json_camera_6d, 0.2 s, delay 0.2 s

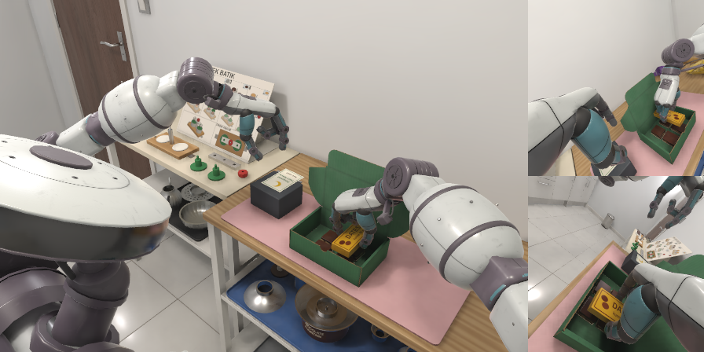R 220 150 1011, 10 79 61, -75 -35 57, 28, tips 22 25 153, 22 90 155, 9 55 79. L 15 -70 1034, 28 85 44, -89 40 -20, 28, tips 22 -25 153, 22 -91 155, 9 -54 92. Base. Camera 750, -1 -85 -53
{"right": {"position": [0.220, 0.150, 1.011], "rotation": [-0.657, 0.513, -0.552, -0.747, -0.347, 0.567], "gripper": 0.028, "thumb": [0.022, 0.025, 0.153], "index": [0.022, 0.090, 0.155], "middle": [0.009, 0.055, 0.079]}, "left": {"position": [0.015, -0.070, 1.034], "rotation": [0.350, 0.341, -0.872, -0.895, 0.397, -0.204], "gripper": 0.028, "thumb": [0.022, -0.025, 0.153], "index": [0.022, -0.091, 0.155], "middle": [0.009, -0.054, 0.092]}, "base": [0.000, 0.000, 0.000]}

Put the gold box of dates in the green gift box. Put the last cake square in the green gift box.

{"right": {"position": [0.220, 0.174, 1.027], "rotation": [-0.655, 0.515, -0.552, -0.749, -0.346, 0.566], "gripper": 0.013, "thumb": [0.022, 0.034, 0.152], "index": [0.023, 0.081, 0.154], "middle": [0.009, 0.055, 0.079]}, "left": {"position": [0.016, -0.070, 1.034], "rotation": [0.350, 0.342, -0.872, -0.895, 0.396, -0.204], "gripper": 0.028, "thumb": [0.022, -0.025, 0.153], "index": [0.022, -0.091, 0.155], "middle": [0.009, -0.054, 0.093]}, "base": [0.000, 0.000, 0.000]}
